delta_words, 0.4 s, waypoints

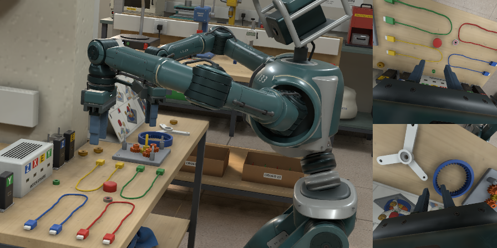R -67 519 1928, 0 100 0, 41 0 -91, 29. L -174 442 1453, -1 100 -1, -18 -1 -98, 49. Base. Camera 574, 2 26 97, 100 -9 0

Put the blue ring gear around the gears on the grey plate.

R left 1 down 30 away 1 tipaway 0 close 8 L right 0 B500500500
